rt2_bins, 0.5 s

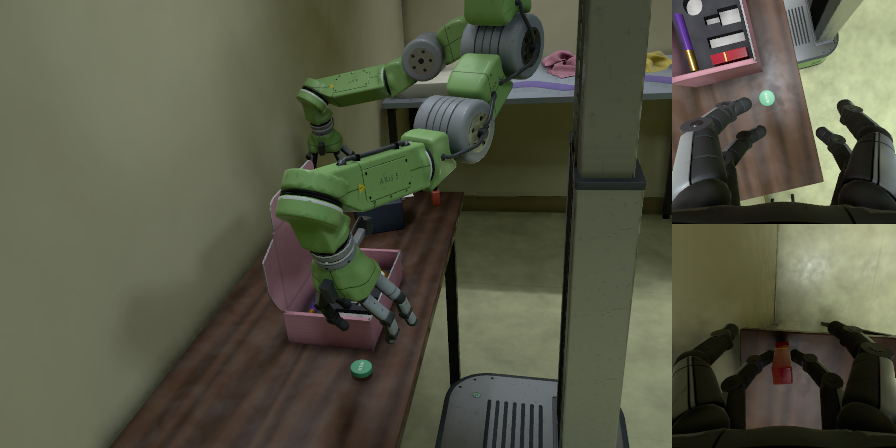R 546 -312 54, 2 -28 -96, -100 -8 0, 100, tips 18 -59 147, 18 57 147, -18 13 148, -18 -18 147. L 242 472 144, -9 -34 -93, -96 26 0, 95, tips 19 67 147, 18 -44 147, -18 -29 146, -18 49 146. Base. Camera 6 1190 673, 31 -84 -44, -95 -29 -12

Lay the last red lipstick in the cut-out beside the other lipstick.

0 127 137 130 57 123 129 52 128 128 128 128 128 128 128 128 128 128 128 128 128 128 128 128 128 128 62 128 128 128 128 128 128 128 128 128 128 128 128 128 128 128
